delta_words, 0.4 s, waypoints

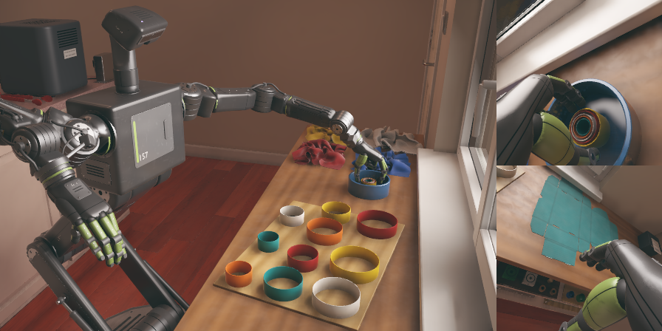R -290 492 797, 0 100 0, 87 0 -50, 96, tips 15 -12 123, 21 106 124, 4 106 125, -13 107 122, -28 104 102. L 408 681 1523, 0 100 -1, -100 0 2, 58, tips 15 -9 125, 24 -82 125, 6 -82 125, -10 -42 57, -22 -41 51. Base. Camera 728, 0 38 92, 100 1 0

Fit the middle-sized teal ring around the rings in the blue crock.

R right 0 L up 28 tipaway 0 open 4t500501500i500497500m500497500r500501505l501502506 B500500500
